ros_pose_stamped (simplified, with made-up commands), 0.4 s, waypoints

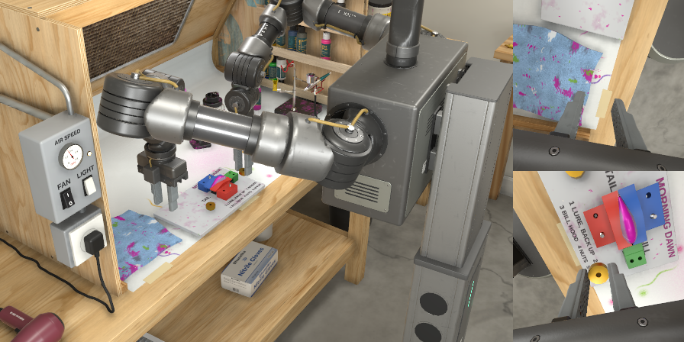R 464 -64 80, 0 0 -100, 97 -23 0, 25. L 493 240 145, 0 0 -100, -99 10 0, 35. Base. Camera -316 1232 1025, 42 -73 -53, -87 -49 -1
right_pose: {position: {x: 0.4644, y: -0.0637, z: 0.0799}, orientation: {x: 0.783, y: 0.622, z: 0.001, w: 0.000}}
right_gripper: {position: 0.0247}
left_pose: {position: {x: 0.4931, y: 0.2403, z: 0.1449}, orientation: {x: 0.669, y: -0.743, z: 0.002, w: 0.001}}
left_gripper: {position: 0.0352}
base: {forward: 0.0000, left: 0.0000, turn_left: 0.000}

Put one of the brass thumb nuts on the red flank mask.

right_pose: {position: {x: 0.4759, y: -0.0472, z: 0.0794}, orientation: {x: 0.495, y: 0.869, z: 0.001, w: 0.000}}
right_gripper: {position: 0.0147}
left_pose: {position: {x: 0.4930, y: 0.2402, z: 0.1451}, orientation: {x: 0.669, y: -0.743, z: 0.002, w: 0.001}}
